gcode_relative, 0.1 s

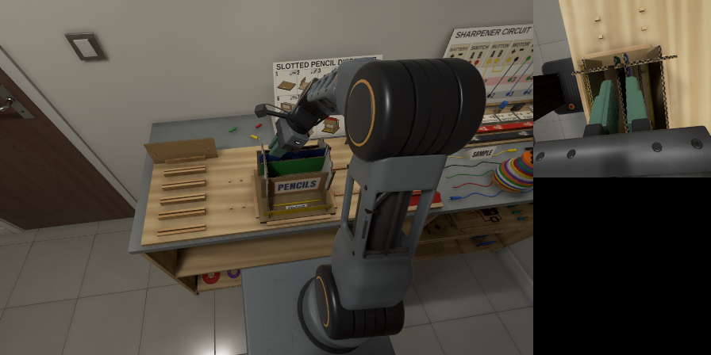R 466 64 230, 1 49 -87, 100 -1 1, 13. Base. Head -8 55. Camera 11 156 753, 57 -8 -82, -14 -99 0

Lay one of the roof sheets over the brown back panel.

G91 G1 X2.4 Y-4.2 Z3.0 A-1.0 B0.1 C0.0 S12.7
